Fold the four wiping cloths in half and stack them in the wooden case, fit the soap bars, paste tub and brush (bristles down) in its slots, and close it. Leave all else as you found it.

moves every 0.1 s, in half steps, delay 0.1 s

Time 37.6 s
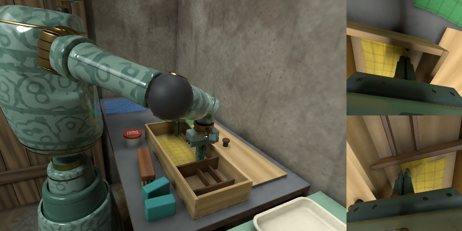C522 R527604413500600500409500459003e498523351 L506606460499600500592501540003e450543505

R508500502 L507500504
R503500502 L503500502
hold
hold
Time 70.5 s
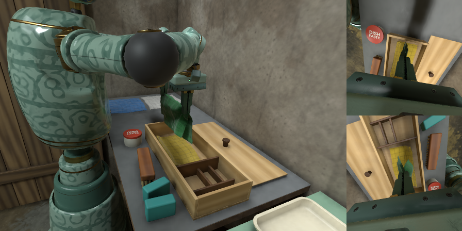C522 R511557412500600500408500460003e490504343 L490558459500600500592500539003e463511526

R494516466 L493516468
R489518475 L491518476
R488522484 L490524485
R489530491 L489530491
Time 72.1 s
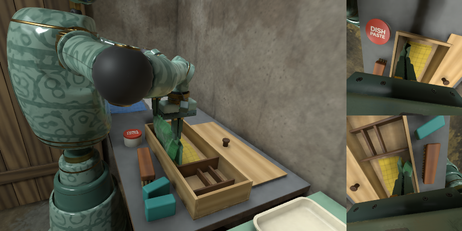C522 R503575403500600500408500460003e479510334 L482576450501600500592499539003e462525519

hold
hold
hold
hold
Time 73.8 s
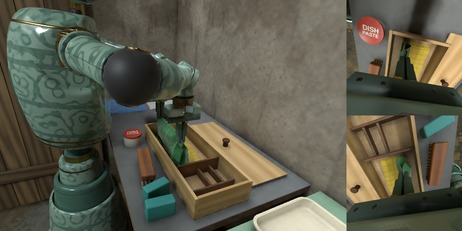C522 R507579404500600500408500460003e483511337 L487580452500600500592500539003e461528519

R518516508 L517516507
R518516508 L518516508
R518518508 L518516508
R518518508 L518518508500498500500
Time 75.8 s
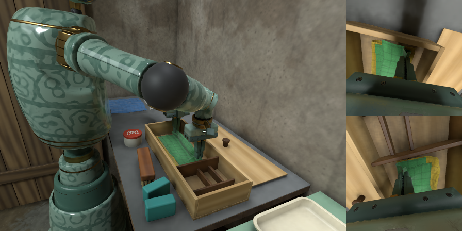C522 R525599412500600500408500460003e495518350 L504600459500600501592500540003e458539514

R506510501 L505508503
L503504502
hold
L500500500
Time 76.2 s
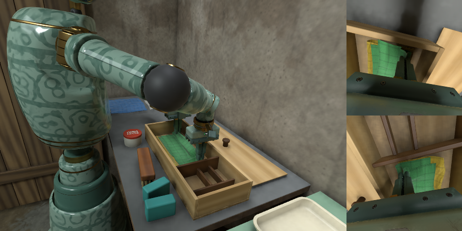C522 R526601413500600500408500460003e496519352 L505602460500600501592500540003e458540513

hold
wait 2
R503498502 L502498501
R507498504 L507496504
R509496505 L509496505
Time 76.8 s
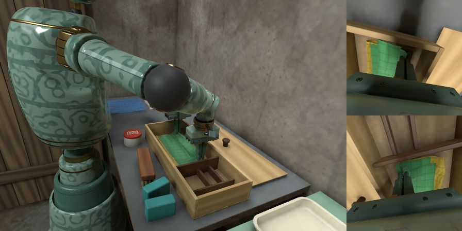C522 R526601413500600500408500460003e496519352 L506602460500600501592500540003e458540513

R509496505 L510496506
R510496503 L510496503
R510496503 L508496502
L503498502
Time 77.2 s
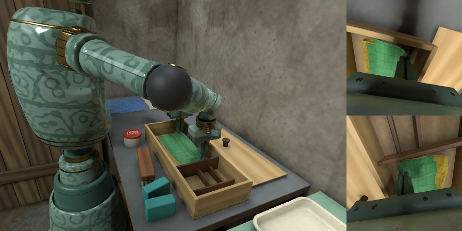C522 R529601414500600500408500460003e497519353 L508602461500600500592500540003e458539512

hold
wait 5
L499500502
hold
hold
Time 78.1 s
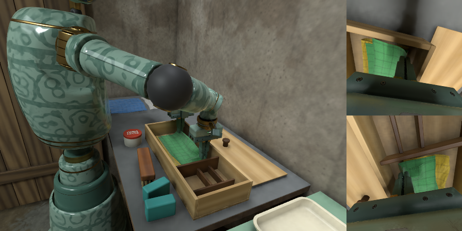C522 R529600414500600500408500460003e497519353 L508602461500600501592500540003e458539512

hold
R500500500500500500511 L500500500500500500511
hold
hold
L498498499
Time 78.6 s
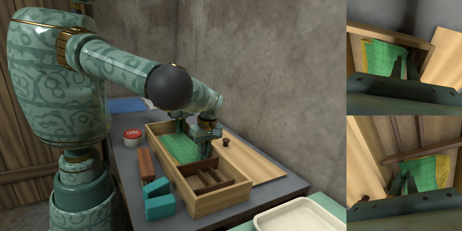C522 R529601414500600500408500460014e497519353 L509602461500600501592500540014e458539512

hold
L500498500
R500496500
L500496500
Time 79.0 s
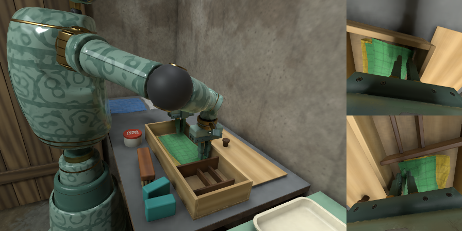C522 R529601414500600500408500460014e497519353 L509602461500600501592500540014e458539512

R500496500 L500494500
R499494502 L500494500
R499490502 L499492502
R500484500 L497486501
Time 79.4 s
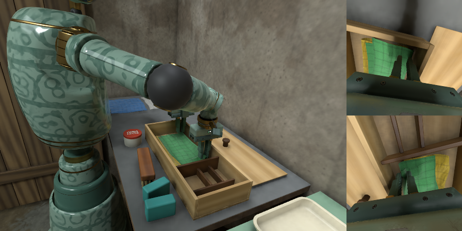C522 R529600414500600500408500460014e497519353 L509601461500600501592500540014e458538512

R500478500 L498478499
R498472499 L498472499
R498470499 L498468499
R498468499 L499468502
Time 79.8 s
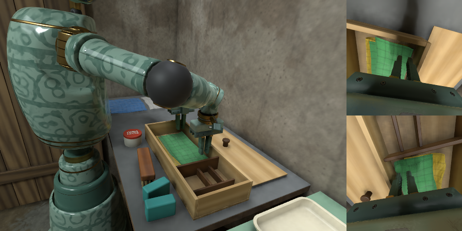C522 R529595414500600500408500460014e497517353 L509596461500600501592500540014e459537513

R497466501 L497466501
R496464500 L496464500
R494462499 L492462498
R492462498 L490462497
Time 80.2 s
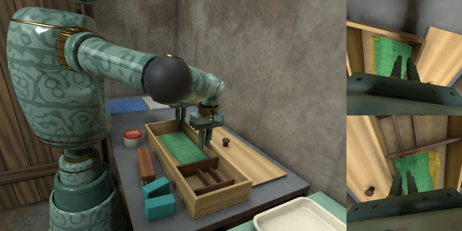C522 R529588414500600500408500460014e496515351 L508589461500600500592500540014e460533515

R492462498 L490462497
R492464498 L493466496
R493468496 L493468496
R492472498 L492472498
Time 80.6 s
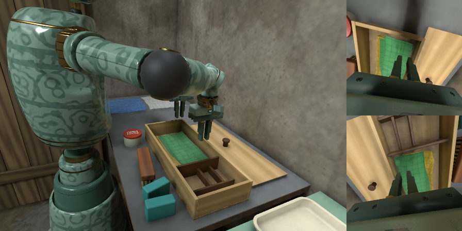C522 R528580413500600500408500460014e495512349 L507581461500600500592500540014e461529516

R494478499e498486496 L494478499
hold
hold
hold
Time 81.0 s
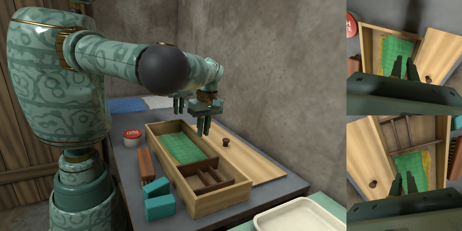C522 R527577413500600500408500460014e494510348 L506578460500600500592500540014e462526517

hold
B500500502
B500500508
B500500518
L499498502 B499499528
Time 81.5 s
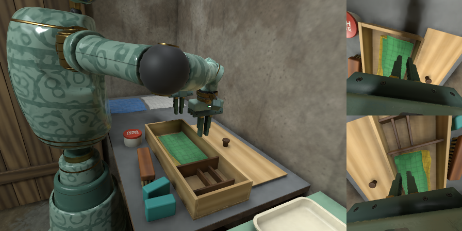C522 R527577414500600500409500460014e495510349 L506578461500600500591500541014e461526518

B498499537
B497499546
B497498554
B497498561
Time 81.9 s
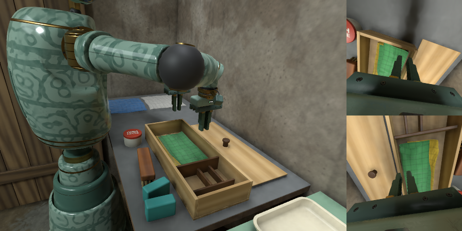C522 R529577427500600500413500450014e504510359 L503578472500600501587500550014e453526523

B497498567
B497498573
B497497578
B496497581
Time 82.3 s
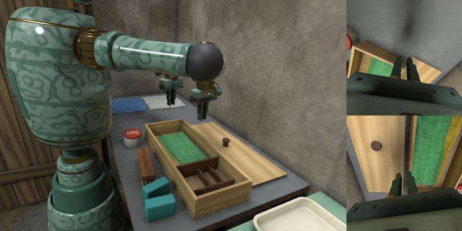C522 R530577452500600500424500435014e518510381 L496578491500600500575500566014e437526532

B496497584
B496497584
B496497584
B496497583
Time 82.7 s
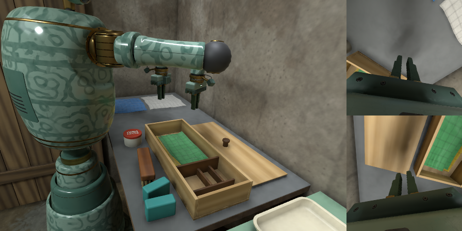C522 R524577482500600500442500418014e530510410 L482578512500600500558500582014e414526538

B497497581
B497498577
B497498573
B497498567
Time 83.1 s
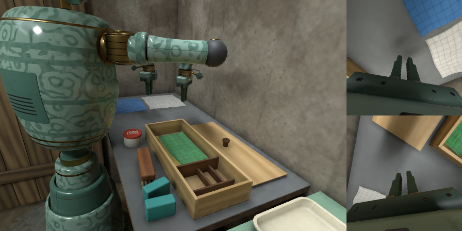C522 R511577510500600500463500407014e534510441 L463578529500600500537500593014e392526538

B497498560
B497498553
B498498545
B498499537
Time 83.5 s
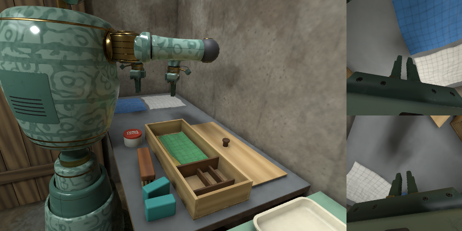C522 R497577529500600500480500402014e532510465 L447578538500600500519500598014e375526535

B499500527
B499500518
hold
hold
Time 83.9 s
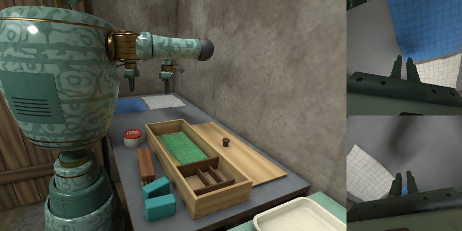C522 R489577537500600500489500401014e530510476 L438578542500600500511500599014e367526532

hold
hold
hold
R492502507500498500536 L492502502500498500537
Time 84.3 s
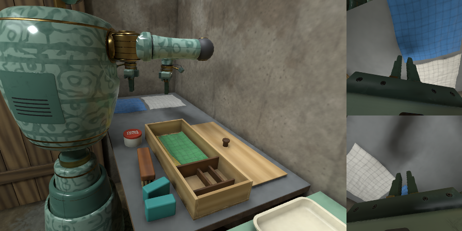C522 R489577537500600500489500401014e529510477 L438578542500600500511500599014e367526532

R482506515500494500500 L484506504500494500500
R474508522500492500500 L476510509500492500500
R470508524500492500500 L473510510500492500500
R466510527500490500500 L470510512500490500500
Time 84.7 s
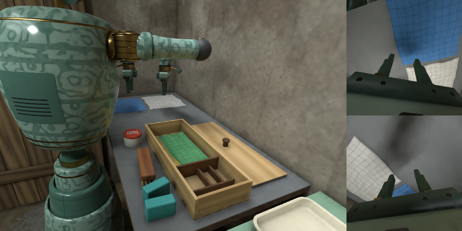C522 R485578540500600500493500400050e528510481 L434579544500600500506500600051e364527533

R464512530500490500500 L468512511500490500500
R460514532500488500500 L464514514500488500500
R459514534502488501500 L461516515500488500500
R457514535502488501500 L461514515500488500500
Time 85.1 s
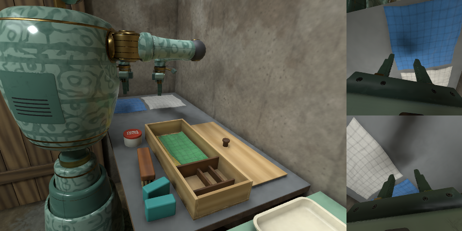C522 R478581546500600499501499400050e523512489 L428582546500600500499500600051e357529535

R456514537501486498500 L460514516500486500500
R455516538501486498500 L459516515500486500500
R454516540500486500500 L458518517500486500500
R454516540502486501500 L458516517498486499500
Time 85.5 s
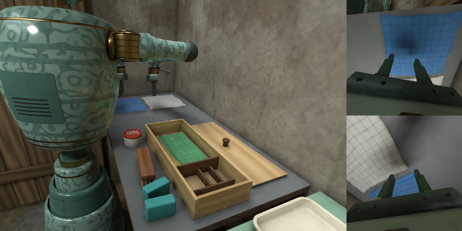C522 R468585554500600500511500401050e516514499 L419586550500600501489499599051e349530536

R452516539502486501500 L458516517500486500500
R453516537500486500500 L459516515500486500500
R456514537500486500500 L459516515500486500500
R456514537502486501500 L460514516500486500500
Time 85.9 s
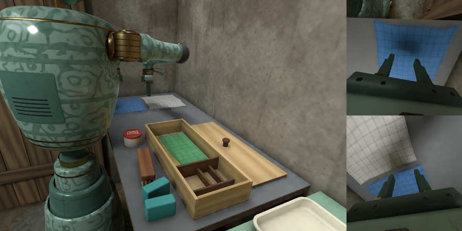C522 R458588563500600499521499402050e507518508 L410589553500600500479500598051e341532536

R458516536502488501500 L461514515500488500500
R460514532502488501500 L465514512500488500500
R464512530501488498500 L467512513500490500500
R466510527501490498500 L470510512500490500500
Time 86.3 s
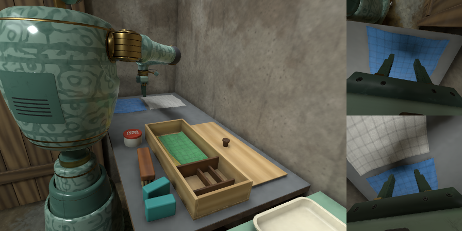C522 R450591570500600500530500405050e497521515 L402593556500600500470500595051e334534536

R469510526502492501500 L472510512500490500500
R474508522502492501500 L477510507500492500500
R478508517500494500500 L480508507500494500500
R488504509500496500500
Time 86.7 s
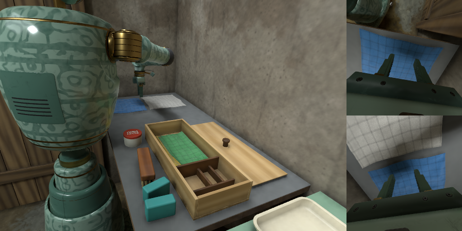C522 R443594575500600500536500407050e488523519 L397595558500600500464500593051e329535535

hold
hold
hold
L498500499
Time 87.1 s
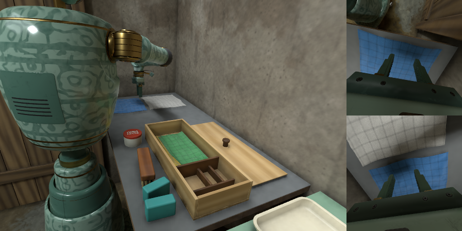C522 R442594576500600500537500407050e486524520 L396595559500600500463500593051e328535535

Le501508498
hold
R500498500
R500500500 L500500500
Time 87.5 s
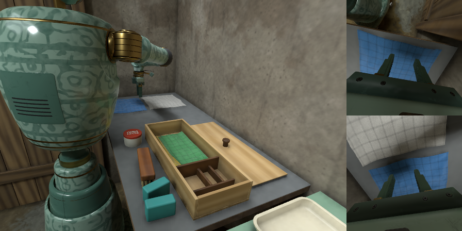C522 R442594576500600500537500407050e486524520 L396595559500600500463500593051e328536535

R498506499 L501506498
R499514497 L499514497
R499518497 L500520496
R498520496501500498500 L499522497
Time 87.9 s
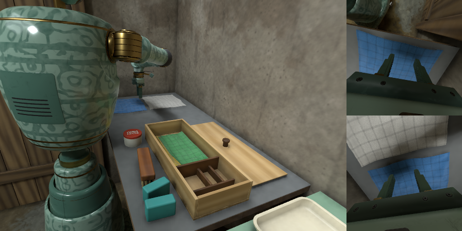C522 R442596576500600500537500407050e486525519 L396597559500600500463500593051e328537534

R498522496e496504500 L500522496
R499524495 L500524496
R500522496 L500524496500498500500
R500522496 L500524496
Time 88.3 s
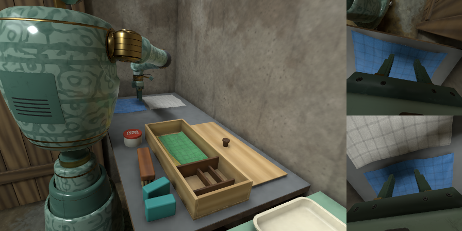C522 R442601575501600500537500407050e485526519 L396603558500600500463500593051e328540533

R499522497502500501500 L499522497
R498520496 L500520496
R498516496 L500516496
R499510497 L501510498
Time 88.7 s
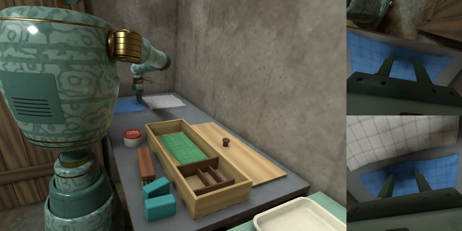C522 R442606575500600501537501407050e484529519 L396607557500600500462500593051e329543532

hold
hold
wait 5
R499502497 L498504499
R499506497 L498508499
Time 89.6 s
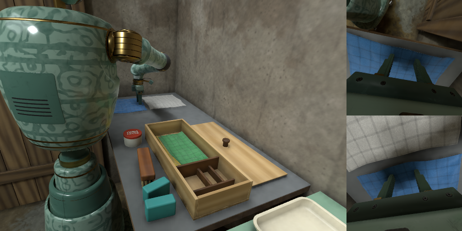C522 R442607575500600501537501407050e484530519 L396608557500600500462500593051e329543532

R500508500 L501508498
R500506500 L501508498
R498504499
hold
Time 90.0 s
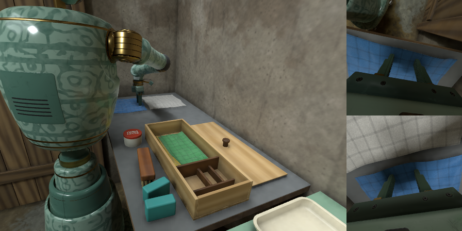C522 R442608574500600501537501407050e484531519 L396610557500600500462500593051e329544531

hold
hold
L498504499
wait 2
R500502500500500500497 L498504499500500500497
L498504499500500500508
R499500497500500500497 L498504499500500500497
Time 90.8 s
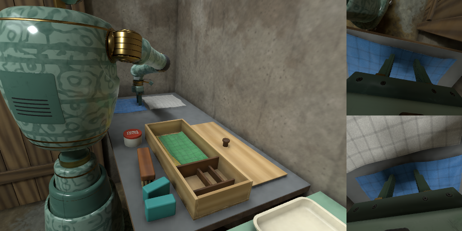C522 R442608575500600501537501407047e484531519 L396610557500600500462500593048e329544531

hold
R500502500500500500497
L498504499500500500497
R500500500500500500497
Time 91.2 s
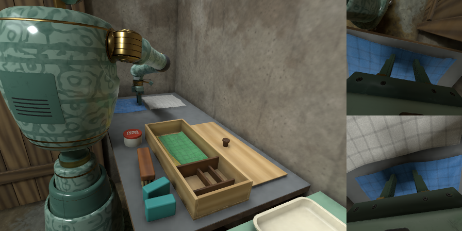C522 R441608574500600501537501407041e484531519 L396610557500600500462500593043e329544531

L500504500499500502497
R500502500500500500497
L498504499500500500497
R500500500500500500497
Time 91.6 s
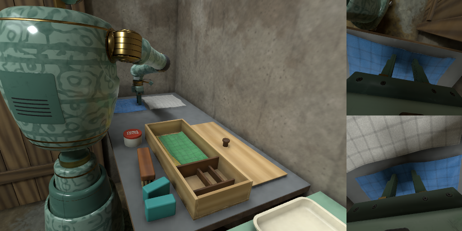C522 R441608574500600501537501407036e484531519 L396610557499600500462500593038e330544531

L498504499500500500497
R500502500500500500497
L500504500500500500497
R500500500500500500497
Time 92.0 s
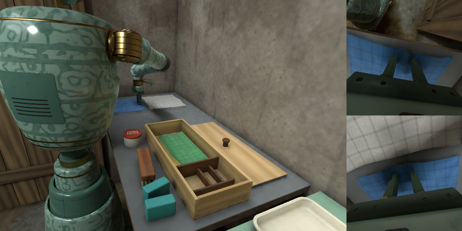C522 R441608574500600501537500407030e484531519 L396610557500600500463500593033e330544531

L498504499500500500497
R500502500500500500497
L498504499500500500497
R500502500500500500497
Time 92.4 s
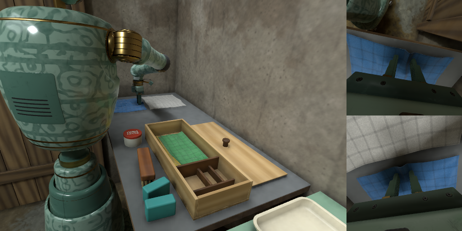C522 R441608574500600501537500407025e484531519 L396610557500600500463500593028e330544531

L500504500500500500497
R500502500500500500497
L498504499500500500497
R500502500500500500497
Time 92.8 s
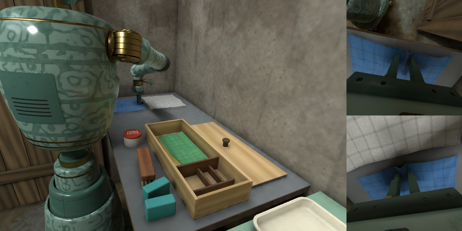C522 R441608574500600501537500407019e483531519 L396610557500600500463500593023e330544531

L498504499500500500497
R500502500500500500497
L498504499500500500497
R500502500500500500497
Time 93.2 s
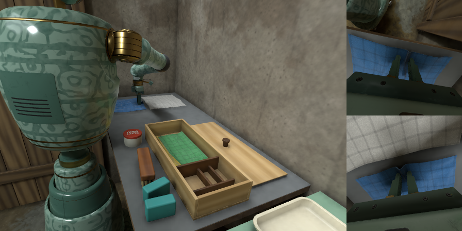C522 R441608574500600501537500407015e483531519 L396610557500600500462500593018e330544531

L498504499500500500497
R502502501500500500497
L499504497499500502497
R500502500500500500497
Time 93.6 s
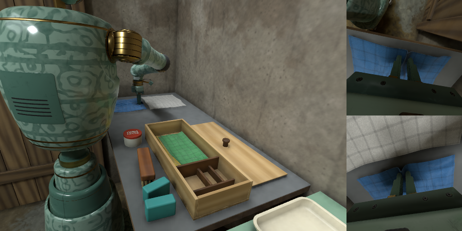C522 R441608574500600500537500407009e483531519 L396610557500600500462500593013e329544531

L498504499498500499497
R503502499500500500497
L498504499500500500497
hold
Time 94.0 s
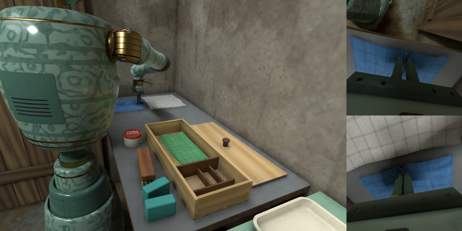C522 R441608574500600500537500407002e483531519 L396610557500600500462500593005e329544531

R502502501501500498508 L499504497499500502497
hold
hold
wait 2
L499504497500500500508
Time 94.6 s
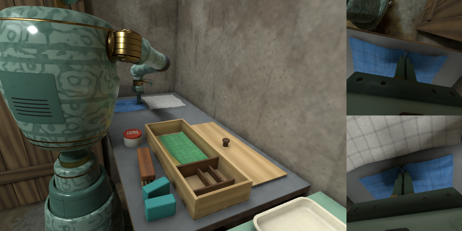C522 R441608574500600501537500407003e483531519 L396610557500600500462500593002e330544531

hold
hold
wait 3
R503492499 L499494497
R503484499 L499482497
